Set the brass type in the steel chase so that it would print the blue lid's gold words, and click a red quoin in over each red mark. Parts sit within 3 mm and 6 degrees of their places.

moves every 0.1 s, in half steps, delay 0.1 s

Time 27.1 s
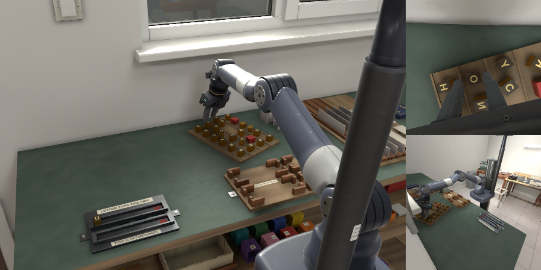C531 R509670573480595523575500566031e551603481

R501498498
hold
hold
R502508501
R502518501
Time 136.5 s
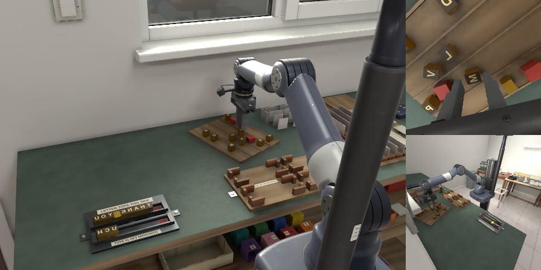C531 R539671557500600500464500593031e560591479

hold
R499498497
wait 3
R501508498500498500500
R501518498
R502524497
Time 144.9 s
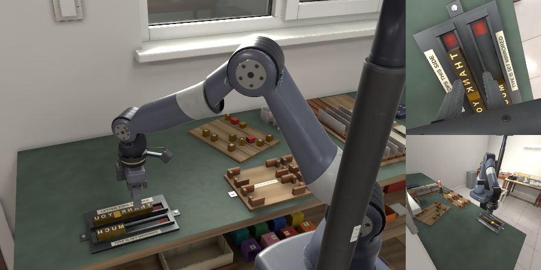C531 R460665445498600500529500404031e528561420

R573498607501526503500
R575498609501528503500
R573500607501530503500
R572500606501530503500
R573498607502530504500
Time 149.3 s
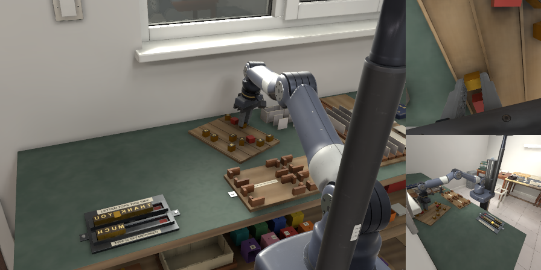C531 R543677573490599512425500434023e565602485

R499442494
R486430477500498500500
R470434451500494500500
R450456422500488500500
R440480401500482500500
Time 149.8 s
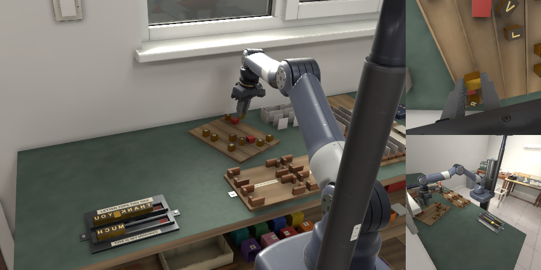C531 R539662566489599512427500431023e564591480

R432494391500478500500
R433496390499476502500
R432498389497474501500
R432498391498472499500
R434498393500470500500
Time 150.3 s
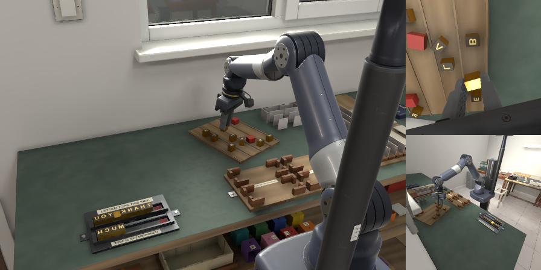C531 R520661536487599509444500417023e557569462

R434498393499468502500
R432498391499468502500
R432498391500466500500
R434498393500466500500
R432498391500468500500
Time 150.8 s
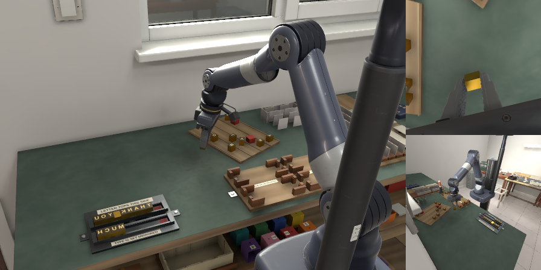C531 R502662506485599505472501404023e551559446

R433496390499468502500
R435496391497466501500
R434498393498468499500
R432500391500468500500
R434498393499470502500
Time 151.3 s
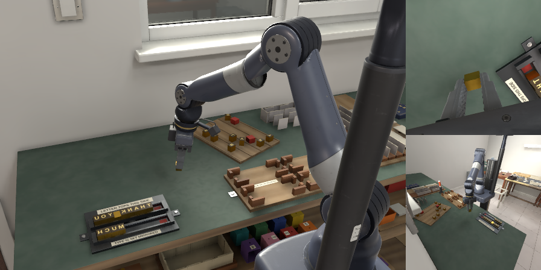C531 R483662477485599500503501400023e545555433

R432498391499472502500
R432498391499474502500
R434498393499474502500
R434500393499478502500
R437504399500482500500
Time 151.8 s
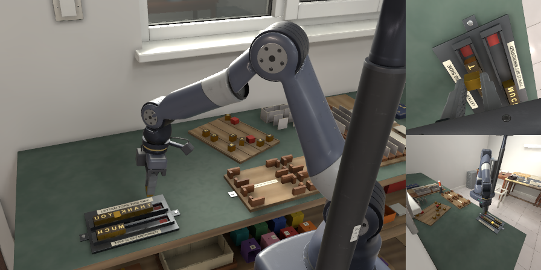C531 R465662447485599496529501404023e537555422

R451520421500486500500
R466538442499490502500
R484540473
R497530491
R503514499
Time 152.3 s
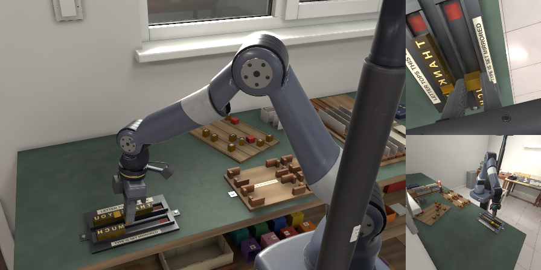C531 R454669431485599495537501407023e528560415

R502502501
hold
R502498501
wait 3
R503498502
hold
hold
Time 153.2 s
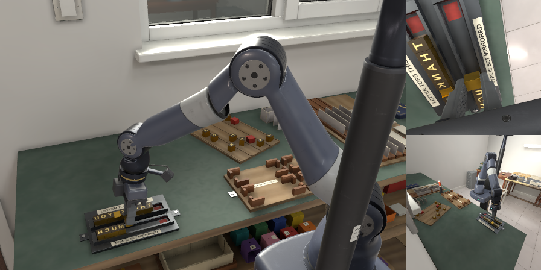C531 R455671431485599495537500407023e527561416

hold
R501510498
R501522498
R501524498
R503522499
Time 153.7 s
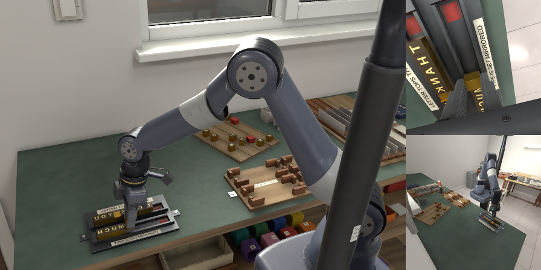C531 R455674431485599495537500407023e526562416

R500516500
R498508499
R497504498
hold
R498498499
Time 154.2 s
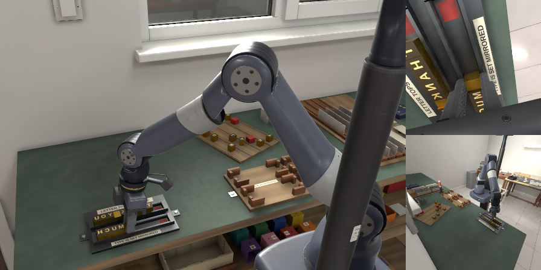C531 R454677431485599495537500407023e523564417

R500498500500500500510
R500498500500500500508
hold
hold
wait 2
R503482499
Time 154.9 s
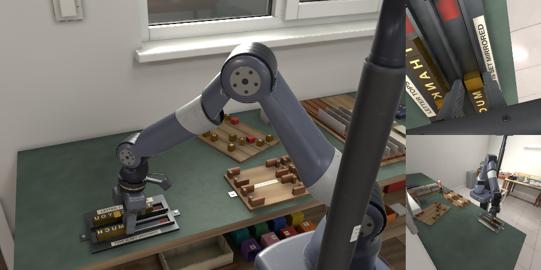C531 R454677431486599495537500407031e523564417

R503462502
R519446519500504500500
R539442540500508500500
R562460562501512498500
R577480579501516498500
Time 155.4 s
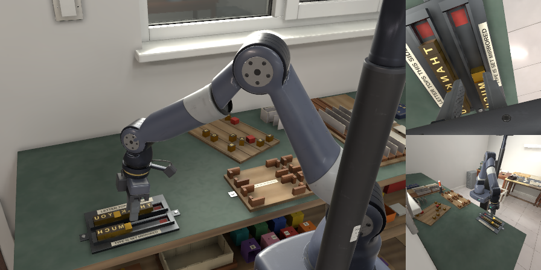C531 R458667435485599495535500406031e530558417

R584494588499520497500
R585498589501524496500
R586500587501526496500
R586500587502528497500
R586498587502530497500
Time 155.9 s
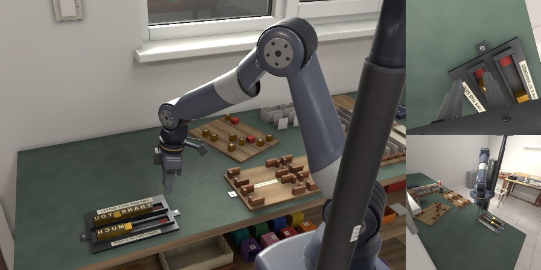C531 R480665458487599498515500401031e542553425

R586498587501530496500
R589500591499532494500
R585500589501532496500
R586498587502534494500
R586498587500534493500
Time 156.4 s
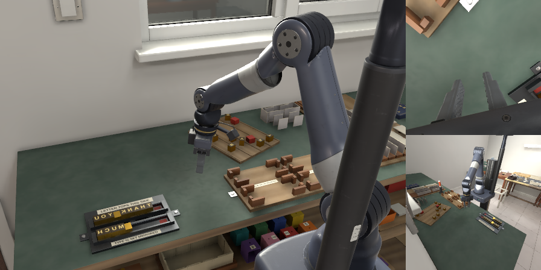C531 R503665483490600501486500401031e551553434

R585500589499532494500
R585500589499532497500
R586500587499532497500
R586500587499532494500
R586498587499530494500
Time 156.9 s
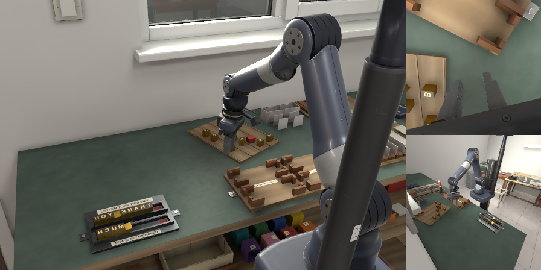C531 R526665507495600502456499410031e559556446

R586498587499528497500
R585500586499526497500
R586500587499526497500
R586500587499524497500
R582502582499520497500
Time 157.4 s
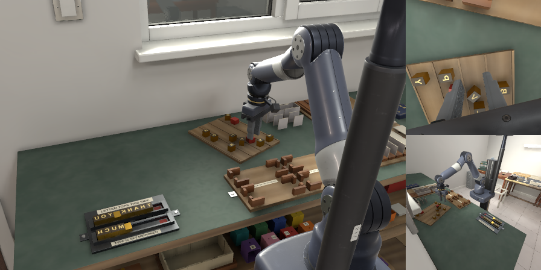C531 R549665531498600501434499425031e567565460

R568510568499514497500
R553520551499510497500
R527526527
R509524508
R501514498502500501500
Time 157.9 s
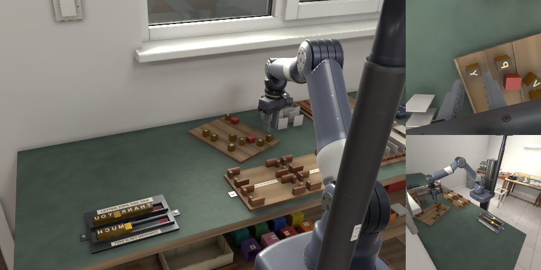C531 R565669548500600499425500434031e573576472

R499504497
hold
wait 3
R499498497
hold
R499498497
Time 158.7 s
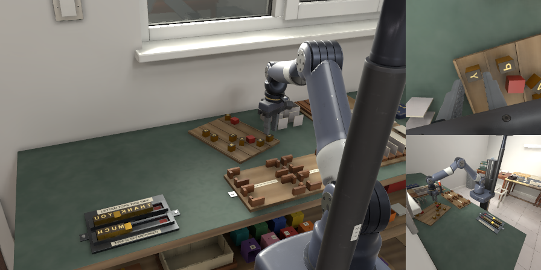C531 R565671548500600500425500434031e574577472

hold
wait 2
R499508497
R499518497
R499522497
R499522497
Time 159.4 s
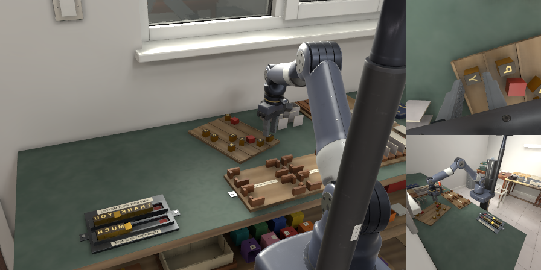C531 R565674548500600500425500434031e573577473

R501516498
R501508498500500500469
R501502498
hold
hold
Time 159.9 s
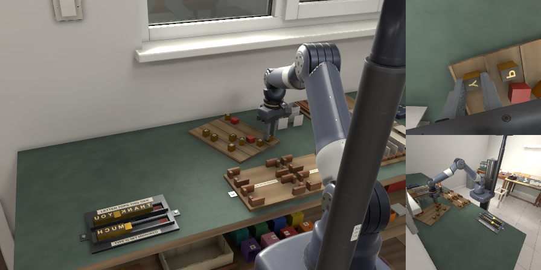C531 R565677548500600500425500434023e573579474

R501494498
R501470498
R498444496
R481430478500504500500
R459434457500512500500
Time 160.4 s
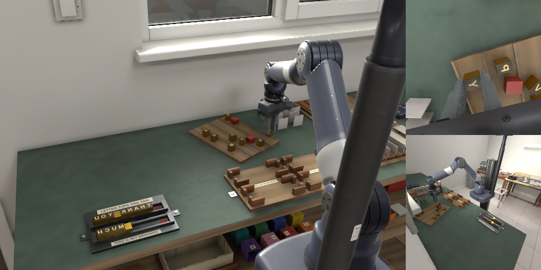C531 R564670547500600500424500434023e573576472

R438454431500522500500
R421482413500530500500
R412494404500536500500
R410496403499542502500
R413498403499546502500
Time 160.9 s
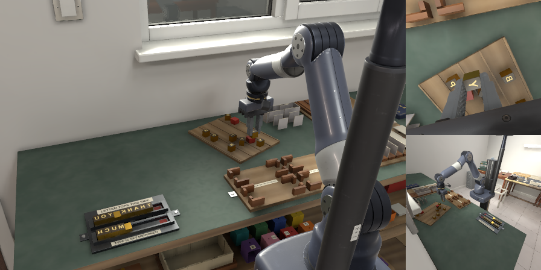C531 R544662526501600500410501457023e566562457

R415500404499550502500
R412498404499552502500
R412498404499554502500
R412498404499556502500
R412498404499556502500
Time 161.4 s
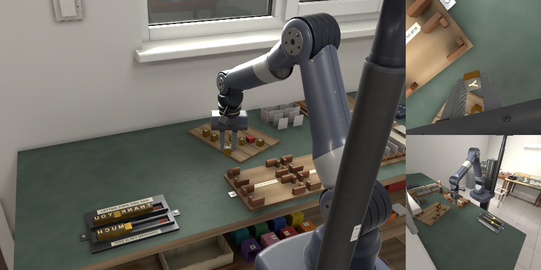C531 R520662499500600500400500504023e557555442

R413498403499556502500
R414498405499558502500
R412498404499558502500
R412498404499554502500
R412498404499552502500
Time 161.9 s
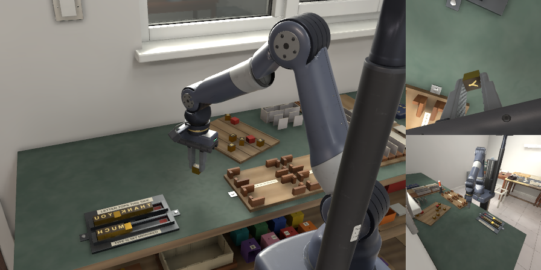C531 R496662473500600500416500554023e548553430

R412498404499552502500
R414498405499548502500
R414498405499544502500
R415500407499538502500
R418506410499534502500
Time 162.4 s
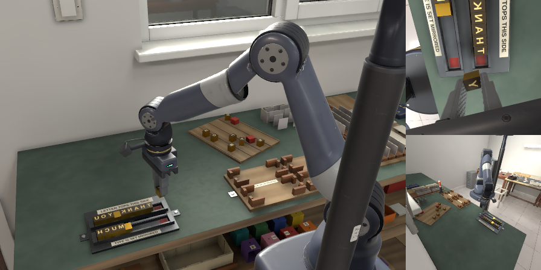C531 R472662447500600501448500585023e537555420

R434522426499526502500
R455538449499516502500
R478538476
R493530493500502500500
R502516501
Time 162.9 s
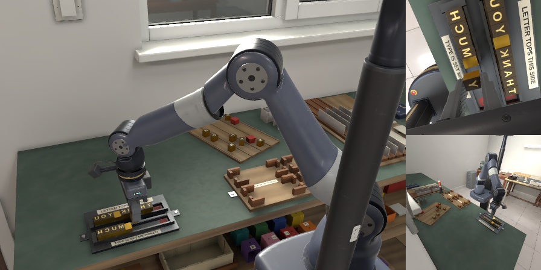C531 R458670432500600500462500593023e525561415

hold
hold
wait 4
R503498502
hold
hold
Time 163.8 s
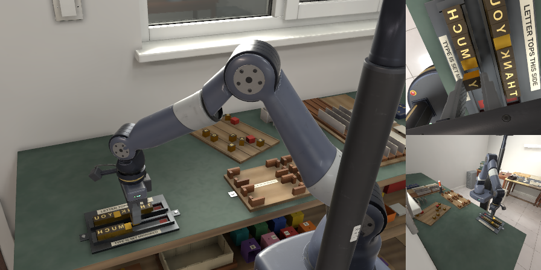C531 R459671433500600500463500593023e524562415

hold
R503508499
R503520499498500499500
R503524499
R503522499
R501514498
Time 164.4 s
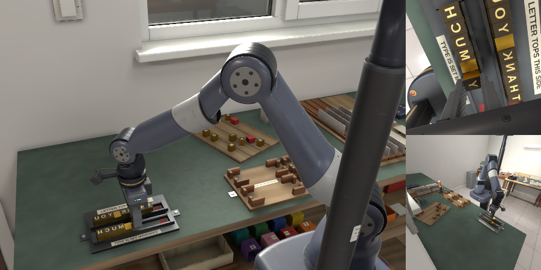C531 R459675433501600500463501593023e523564416

R498508499
R497504498
R497502498
hold
R500498500500500500510
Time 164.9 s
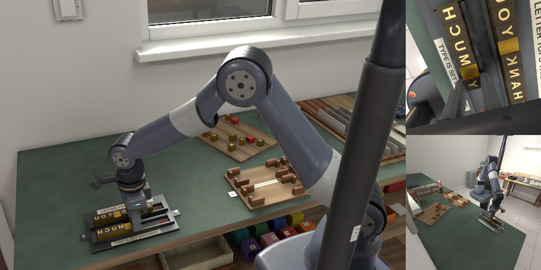C531 R458678432501600500463501593023e521566416

R500498500500500500508
hold
hold
hold
hold
R503482499
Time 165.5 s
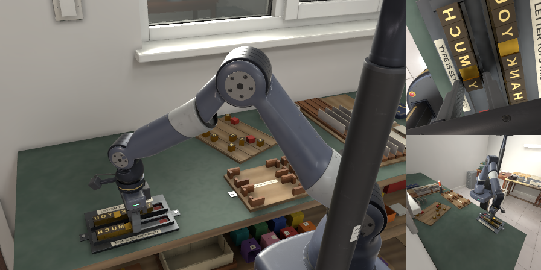C531 R458678432501600500463501593031e521566416

R503462502
R512442522500498500500
R525436550501494498500
R539452583502488497500
R550478607504482493500
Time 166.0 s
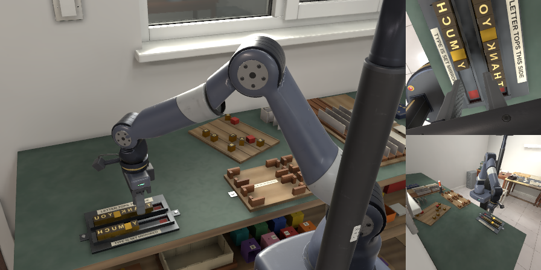C531 R462665440502600500460500591031e527561417

R555494617505478492500
R556498620505476492500
R555500617507474490500
R556500620508472488500
R557500618509470489500
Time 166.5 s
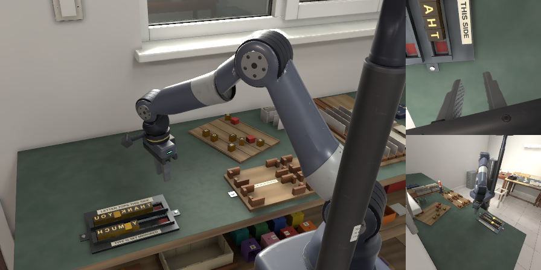C531 R476664472509599506440500580031e531561429

R557498618510470492500
R557498618511468490500
R555500617511468490500
R556500620513466492500
R555498617514466493500
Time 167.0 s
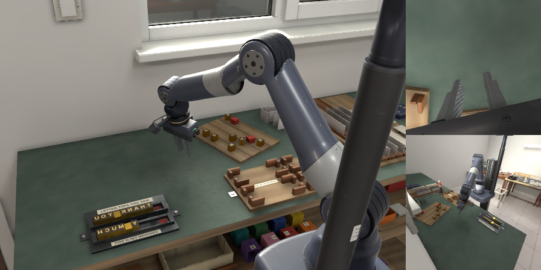C531 R491664505514597518419501559031e535566442

R556498615514466493500
R555498617513468494500
R553498616515468495500
R555498617515468495500
R555498617514470497500
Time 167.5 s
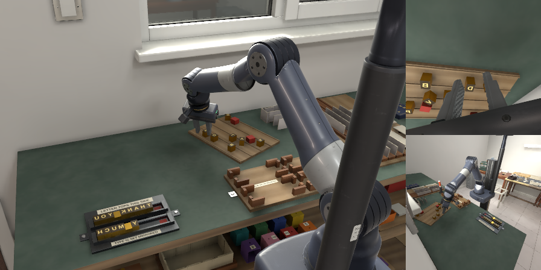C531 R505664537511593534405500531031e541571455

R556498620513470499500
R553498616513472499500
R554498614513476499500
R553498616510478499500
R551500612510480499500
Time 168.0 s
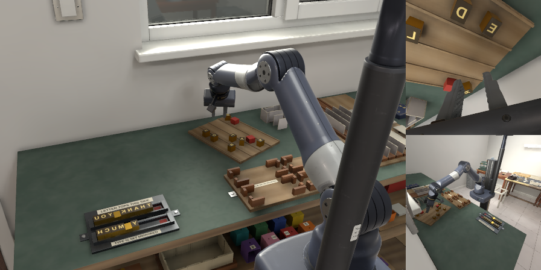C531 R520664570503589545400500506031e550582469

R546508597509484501500
R536516573506488502500
R519522541
R504524512
R501514498
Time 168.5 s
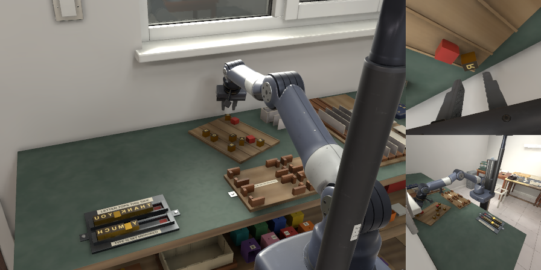C531 R529669590497587549400500495031e556601482

hold
hold
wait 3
R499498497
hold
R499498497
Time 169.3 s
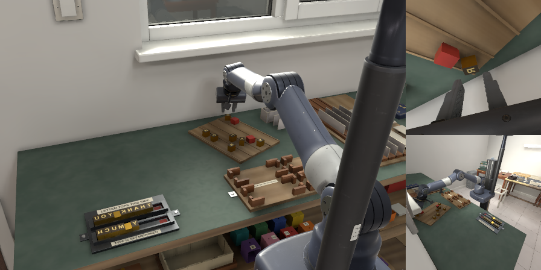C531 R529670590497587549400500495031e555602482

hold
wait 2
R502508501500502500500
R503518502500504500500
R502524501501504498500
R501522498503504499500
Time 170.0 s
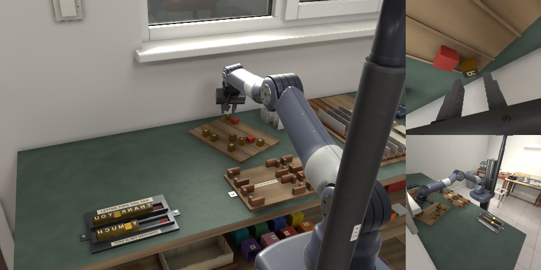C531 R529672590498587549400500496031e555603482

R501516498
R503506499500502500469
R501502498
hold
hold
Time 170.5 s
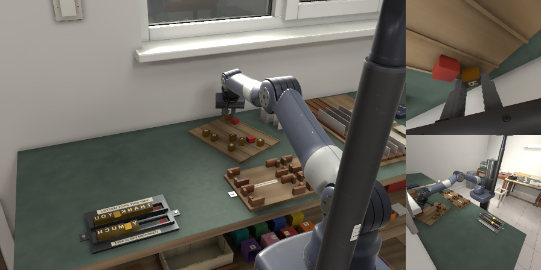C531 R529676590500587550400501499023e554605483

R501494498
R501470498
R501444496502498501500
R490428475502494501500
R478434445499490502500
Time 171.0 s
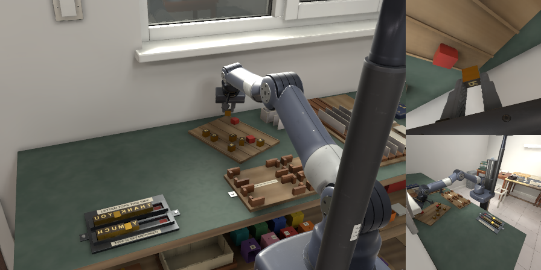C531 R529668589499586551400500497023e555602482

R463454414498480499500
R454480391498472499500
R451494382500466500500
R450498379499462502500
R450500379497458501500
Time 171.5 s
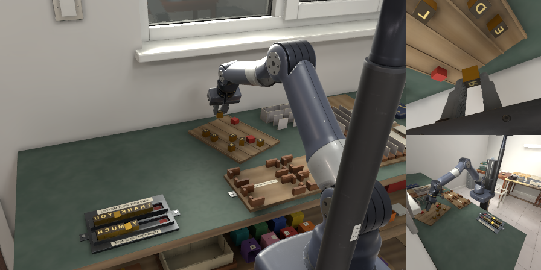C531 R517660563487586549404500474023e554575466

R450500379498456499500
R452500380498454499500
R451500382500450500500
R449500381499448502500
R449498381497448501500
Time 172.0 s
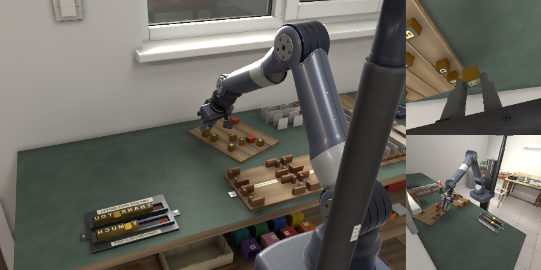C531 R504661530468586539424501435023e555560450

R449498381498448499500
R448500378498446499500
R449500381497446501500
R448500382499446502500
R447498380500448500500
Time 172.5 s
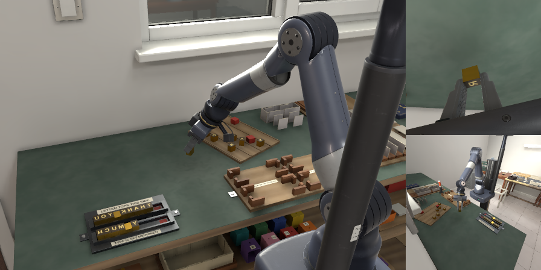C531 R490661498454587518464500407023e554554438

R448498378498450499500
R449498381497452501500
R448500382499452502500
R447500380499456502500
R447498380497460501500
